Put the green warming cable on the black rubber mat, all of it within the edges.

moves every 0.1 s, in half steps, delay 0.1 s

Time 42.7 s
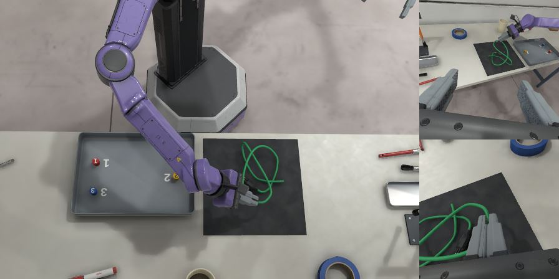C567 R551790322573567487482501402004e457727391 L626716431460550423411497545094e627671552

R568540512500496500500
R565540522499496502500
R558542528500496504500
R553540530500496506500
R541532527501496507500
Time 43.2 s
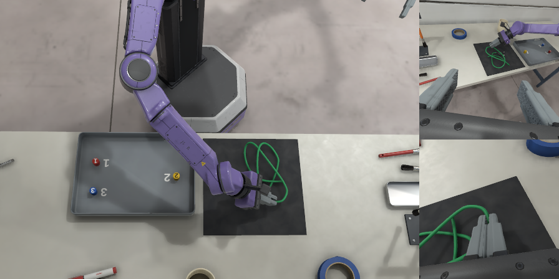C567 R565800325573568490486500401004e471733389 L626716431459550423411497545094e627671552

R530524523500496506500
R516514515500498504500
hold
hold
R500498500
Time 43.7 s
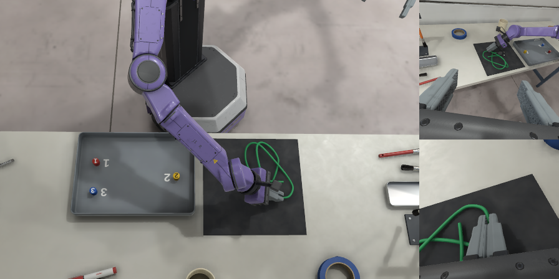C567 R570804329571570491488500401004e476735389 L626716431459550423411497545094e627671552

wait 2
R500500500
R497496492
R494492478
R488490461
R485494442
R482500437
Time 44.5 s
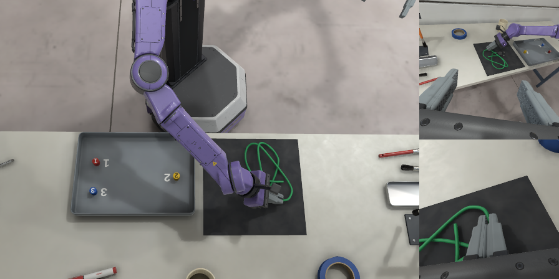C567 R569803326571570491488500401004e478735389 L626716431459550423411497545094e627671552

R485508442
R488512461
hold
R497502492
hold
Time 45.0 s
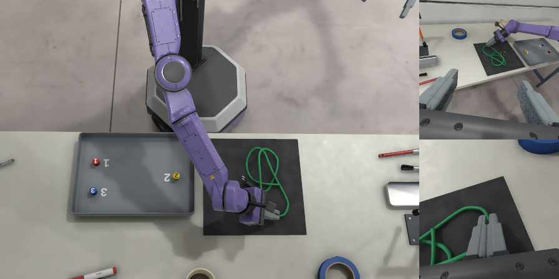C567 R566804315571570492488501401004e493737391 L626716431459550423411497545094e627671552

hold
hold
R502500501500500500526
hold
hold
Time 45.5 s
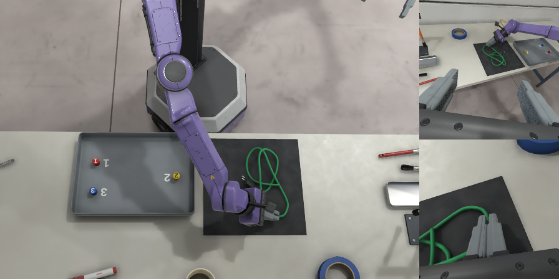C567 R566804315571570491488500401004e493737391 L626716431459550423411497545094e627671552

hold
R494494500
R482482501
R466466504
R450452506
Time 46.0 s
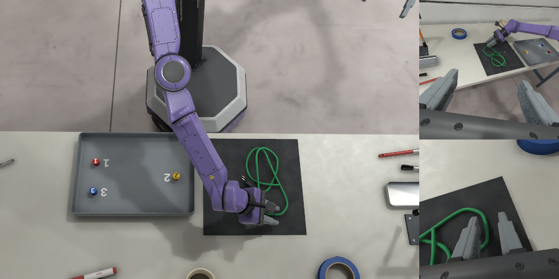C567 R566803315570570491488500401030e490736390 L626716431459550423411497545094e627671552

R441438508
R438430509500500500500
R447422509500500500514
R460414508
R474416505500498500518
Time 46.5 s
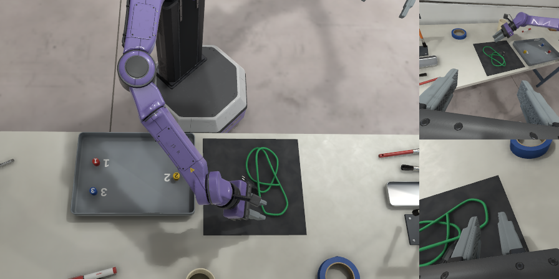C567 R553790316570570490487500401032e469729388 L626716431459550423411497546094e627671552

R484430502
R490454503
R496476500
hold
hold
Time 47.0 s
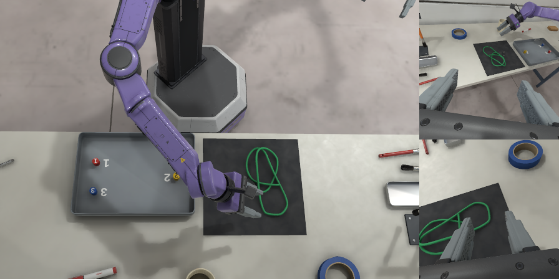C567 R550776317570570491487499401050e462722389 L626716431459550423411497545094e627671552

hold
hold
hold
hold
hold
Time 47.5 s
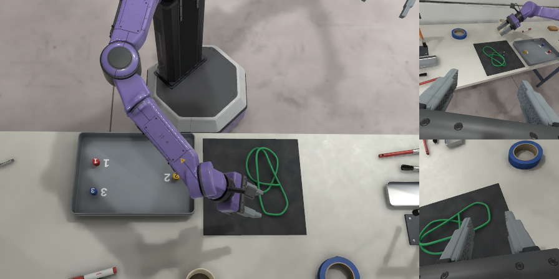C567 R550776317570570491488500401050e462722389 L626716431459550423411497545094e627671552

hold
hold
hold
hold
hold
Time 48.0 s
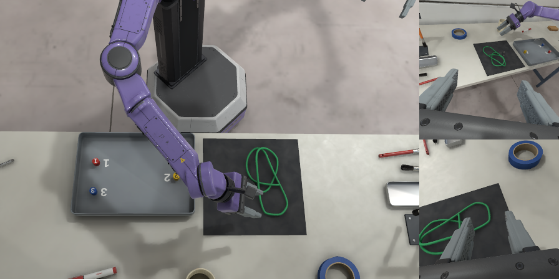C567 R550776317570570491488500401050e462722389 L626716431459550423411497545094e627671552

done
